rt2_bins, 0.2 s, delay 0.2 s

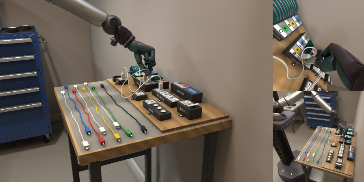R 696 62 905, 3 -47 -88, 100 1 2, 0, tips 14 40 125, 16 53 126, 6 44 64, -10 41 57, -22 41 52. Base. Camera 265 -842 1190, 36 87 -34, 92 -39 -2

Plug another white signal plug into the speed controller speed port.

0 127 128 125 128 124 132 254 128 128 128 128 128 128 128 128 128 128 129 127 128 128 128 128 128 128
